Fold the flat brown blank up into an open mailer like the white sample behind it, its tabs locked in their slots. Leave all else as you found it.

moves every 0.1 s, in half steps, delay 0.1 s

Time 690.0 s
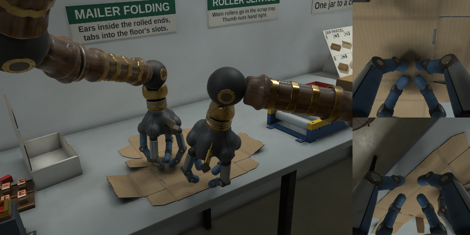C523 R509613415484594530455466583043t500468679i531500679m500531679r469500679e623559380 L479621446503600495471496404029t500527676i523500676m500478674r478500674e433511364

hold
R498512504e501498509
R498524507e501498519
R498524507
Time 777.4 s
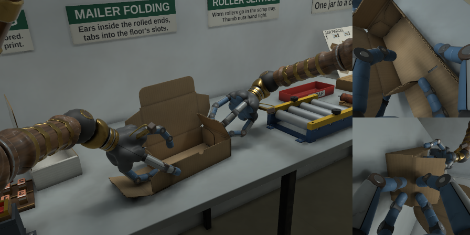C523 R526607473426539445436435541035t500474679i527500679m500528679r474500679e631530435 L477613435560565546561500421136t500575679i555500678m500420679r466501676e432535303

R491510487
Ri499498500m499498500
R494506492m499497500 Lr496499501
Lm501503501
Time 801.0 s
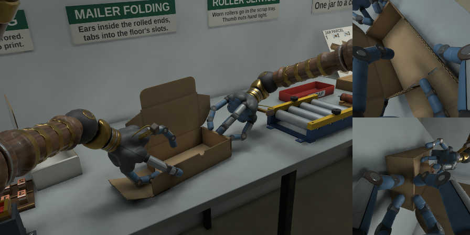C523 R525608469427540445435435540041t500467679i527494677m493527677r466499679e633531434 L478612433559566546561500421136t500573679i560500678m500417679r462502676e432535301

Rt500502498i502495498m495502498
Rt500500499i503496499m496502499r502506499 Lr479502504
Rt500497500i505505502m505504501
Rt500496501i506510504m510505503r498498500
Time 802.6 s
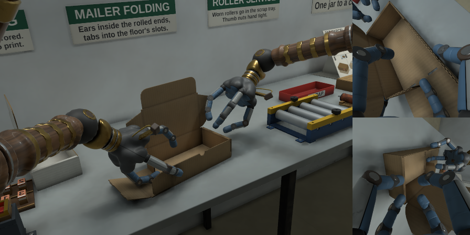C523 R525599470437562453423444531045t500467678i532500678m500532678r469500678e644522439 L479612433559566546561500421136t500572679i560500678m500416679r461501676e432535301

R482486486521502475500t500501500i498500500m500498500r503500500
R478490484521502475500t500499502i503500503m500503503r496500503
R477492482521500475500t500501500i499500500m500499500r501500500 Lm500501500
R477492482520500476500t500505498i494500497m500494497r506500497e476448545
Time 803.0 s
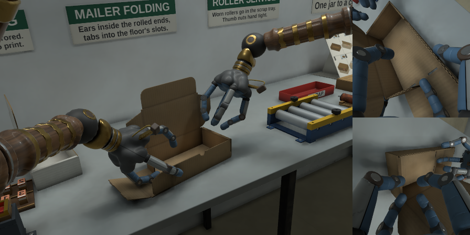C523 R521597467452582467412457522042t500469679i530500678m500530678r471500679e646509449 L479613433559566546561500421136t500572679i560500678m500416679r461501676e432535301

R479494481521502477500t500501500i500500501m500500501r499500500e469450545 Lt500498499
R477498479522502476500t500501501i501500502m500501502r498500502
R474504477521502475500t500501500i499500500m500499500r501500500
R470506475520500473500t500501500i499500500m500499500r500500501
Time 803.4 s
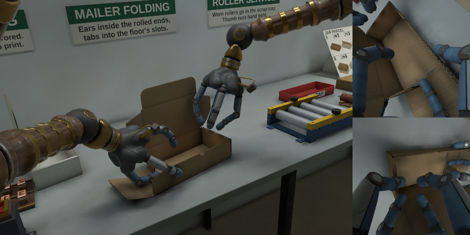C523 R518597464465592481407468517039t500471679i529500679m500529679r471500679e641501455 L479613433559566546561500421136t500572679i560500678m500417679r461501676e432535301

R468508474520500473500t500502500i497500499m500496499r503500499
R468510474521502475500t500505498i492500497m500492497r508500497
R470522475520502473500t500499500i500500501m500499500r501500500e403488519 Lt500498501
R472538478518500474500t500504498i494500497m500494497r506500497e397496511 Lr478501504
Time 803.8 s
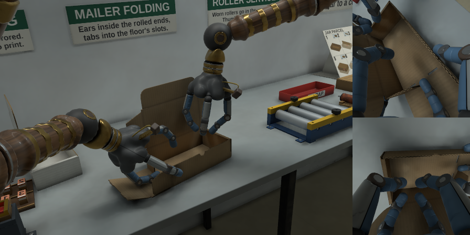C523 R511600458484599496402485515029t500475677i524500677m500523677r477500677e624496462 L479613433559566546561500421136t500572679i560500678m500417679r461501676e432535301

R481562487511500482500t500499502i503500502m500503502r497500502e416518497
R490582493506500488500t500501500i498500500m500499500r501500500e441538484 Lr479501504
R498574497t500505498i492500497m500493497r508500497e464538482 L503508498t500501500i506500500m500497501r470501504
R502552499502500499500t500499500i502500501m500503501r497500501e481528484 L502506499t500498499m500500501r467501503
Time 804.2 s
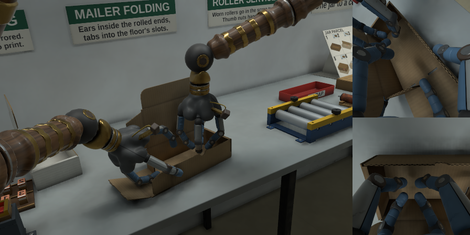C523 R508615456497600504401496514028t500475678i523500677m500523677r477500677e606499461 L479612433559566546561500421136t500572680i561500678m500417679r461501676e432535301

R504536499e489520488 L499504498t500504499i513500500m500495500r456501501
R502526499t500496502m500506503r493500503e493514490 L495502496t500500499i508500500m501500500r455500501
R502520499e495512494 L488498494502502499500t500506500i510500500m502494500r443499497
Rt500497502i501500501m500499500r502500500 L479496491502504499500t500501500i503500500m502498500r443499495
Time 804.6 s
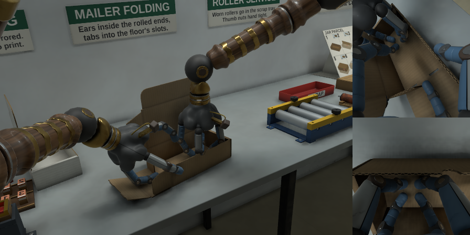C523 R508620456497600504401497514029t500477676i522500677m500525678r475500678e603503459 L479611433560565546561500421141t500574679i572500678m498413679r449501677e432534301

Rt500500501i496500499m500494498r506500498 L480498493t500506500i507500500m502492499r435499489
Rt500503499i493499497m500491496r510500496 L484502495t500502500i504500500m502495499r442498489
L486504495t500505500i507500500m501493499r441498488
Rt500500501i498499499r504500498 L486504495t500502500i504500500m500498500r445497489
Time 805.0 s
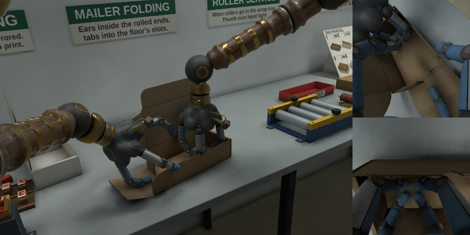C523 R509620456498600504401498514019t500480674i517500675m500519675r482500675e603503459 L476607432561565546560500420154t500580679i579500679m501406679r427502676e430533300

Rm500499500r500499500 L487504492t500505500i506500500m499497500r444497487
Rt500492506i510500505m500510505r490500505 L486506491t500503500i503500500m499501500r448496487
Rt500491507 L486506491t500505500i505500500m499499500r448497485
Rt500490507i510500505r491500504 L482504489t500503500i503500500r451497486
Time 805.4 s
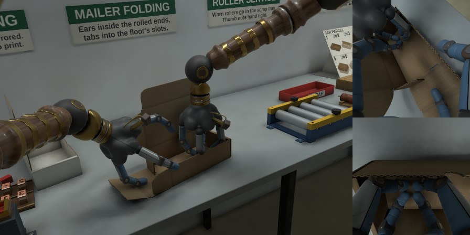C523 R509620456498600504401498514021t500479675i519499675m500520676r480500676e602503459 L475605432561565546560500420161t500584679i584500679m500404678r416500677e429532299

Rt500490506i509501504m500507503r493500502 L466492478t500503500i503500500m500500501e487488479
Rt500489506i509501504r494500502 L448480466t500499500i501500500m500503500r458498487
Rt500489506i510501504m500506502r495500502 L434472454t500499500i499500500m500505500r465499488
Rt500488506i510502504 L433468450t500498500i497500500m500502500r491501498
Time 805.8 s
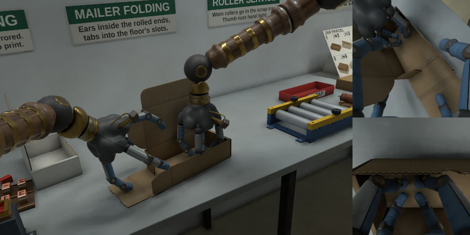C523 R508620456498600504401498514028t500477677i523499677m500525678r474500679e602503459 L467600426561565546560500420161t500586679i587500679m500405679r391498674e426529295

Rt500488506i510502504m500505502r497501501 L459474458500500503500t500498500m500505500r522502506
Rt500488506 L487486472498500504500t500499500i495500500m500508500r530502509
Ri509502504 L500492480496500505500t500495500m500512500r525501505
Rt500487505m500502501r501500500 L501492482498500507500t500496500i495500500m500511500r518500502e486482488
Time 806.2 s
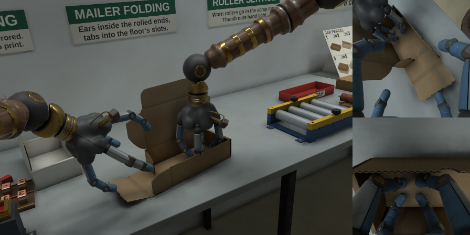C523 R508619456499600504401498514032t500476678i525499678m500528679r471500680e602503459 L459596418559567546561501421152t500585679i583500679m500413679r405500677e424525285

Ri509502504r502500499 L500492480498500507500i496500500m500505500r514500501
L497494480496500505500t500497500i495500500m500505500r507500500
Rt500487505m500501501r502500499 L499492481496500505500t500495500i495500500m500505500r506500500
Rt500486506i509503504 L499492481498500507500t500493500i495500500m500505500r506500500
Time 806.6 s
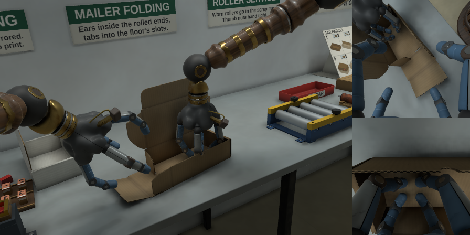C523 R508620457498600504401498514033t500475678i525499678m500528679r473500679e602503459 L459595414556570544561502421138t500579679i577500679m500422679r420500678e422522281

L500494480498500507500t500493500i495500500m500505500r506500500
Ri510504505m500501501 L500494483498500507500t500497500i495500500m500505500r506500500
L502494489498500507500t500497500i495500500m500505500r505500500
L505498496498500507500t500496500i495500500m500505500r505500500
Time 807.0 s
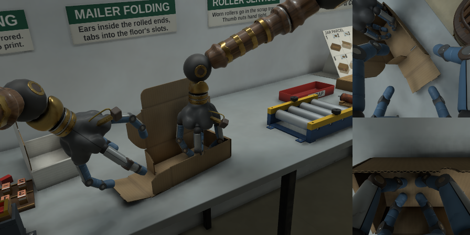C523 R508619457498600504401497514033t500475678i526499678m500527680r473500679e602503459 L458594409551574543561504421125t500573679i572500679m500428679r427500678e420519278

Rm500501500 L508502501495500506500t500495500i495500500m500505500r505500500
Ri510505504m500501500 L510502507495500506500t500495500i495500500m500505500r505500500
Rm500500499 L510502510496500508500t500495500i495500500m500505500r505500500
Rt500486505i511505504 L510502507494500509500t500495500i495500500m500505500r505500500
